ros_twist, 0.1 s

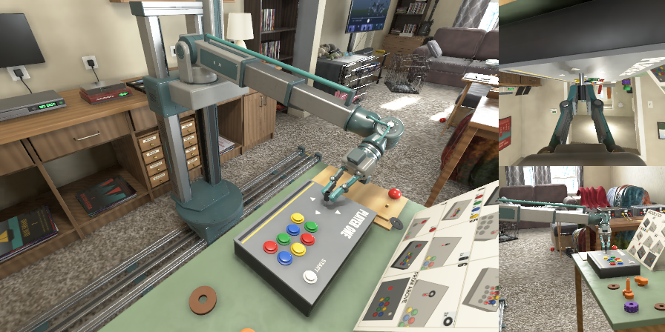R 828 -177 95, -18 -83 -53, 98 -21 0, 13. Base. Camera 1004 -672 513, -57 60 -57, 72 69 1

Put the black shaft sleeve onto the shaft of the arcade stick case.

twist: {linear: {x: 0.000, y: 0.000, z: -0.034}, angular: {x: 0.00, y: 0.00, z: 0.00}}
gripper: {position: 0.006}
cmd_vel: {linear: {x: 0.000, y: 0.000}, angular: {z: 0.00}}
